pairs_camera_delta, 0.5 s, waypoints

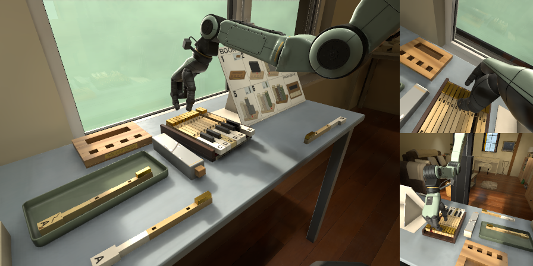R -59 -95 765, -3 99 15, -67 -13 73, 26, tips 19 25 149, 20 88 150, 8 52 89, -13 48 80. Base. Camera 373, -3 -88 -47

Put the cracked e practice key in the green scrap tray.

position x=+1 y=+33 z=+17 rotation rx=+0.0 ry=+0.1 rz=+0.0 grip=-1 thumb thumb_x=+0 thumb_y=+0 thumb_z=+0 index index_x=-1 index_y=-1 index_z=+0 middle middle_x=+0 middle_y=+0 middle_z=-1 ring ring_x=+0 ring_y=+0 ring_z=+0 | base forward=+0 left=+0 turn_left=+0.0
